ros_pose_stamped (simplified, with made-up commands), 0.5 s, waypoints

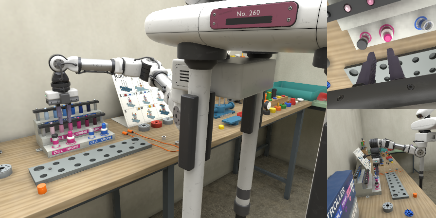R 716 203 986, 0 0 -100, -15 -99 0, 21. Base. Camera -190 576 1292, 67 -69 -28, -72 -69 0
pose: {position: {x: 0.7162, y: 0.2030, z: 0.9863}, orientation: {x: -0.997, y: 0.074, z: -0.002, w: 0.002}}
gripper: {position: 0.0214}
base: {forward: 0.0000, left: 0.0000, turn_left: 0.000}

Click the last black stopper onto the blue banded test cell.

pose: {position: {x: 0.6429, y: 0.0209, z: 0.9731}, orientation: {x: -0.989, y: 0.148, z: 0.002, w: 0.001}}
gripper: {position: 0.0502}
base: {forward: -0.0001, left: 0.0001, turn_left: 0.000}
